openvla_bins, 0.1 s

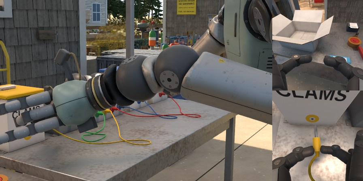R -327 132 1488, -52 65 55, 49 -30 82, 9, tips 0 -15 129, 23 86 142, 0 12 131, -23 77 146. L -203 58 736, -89 34 31, 32 -2 95, 22, tips 0 21 129, 23 -99 132, 0 -19 131, -23 -100 131. Base. Camera 1286, 0 -98 -17

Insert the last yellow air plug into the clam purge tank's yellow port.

124 128 129 128 129 128 0 128 128 128 128 128 128 128 128 128 128 128 128 128 128 128 128 128 128 44 128 128 128 128 128 128 128 128 128 128 128 128 128 128 128
